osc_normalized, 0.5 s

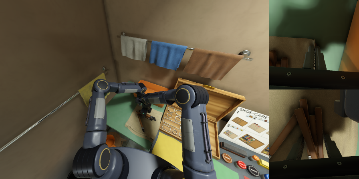R 464 36 16, 0 0 -100, 97 -26 0, 44. L 563 103 13, 0 0 -100, 96 -26 0, 2. Base. Head 15 45. Camera 52 22 737, 68 18 -71, 26 -97 0

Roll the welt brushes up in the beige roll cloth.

[-0.007, -0.004, 0.119, 0.002, -0.010, -0.027, 0.20, 0.000, 0.000, 0.000, 0.000, 0.000, 0.000, 0.95, 0.000, 0.000, 0.000, 0.000, 0.000]
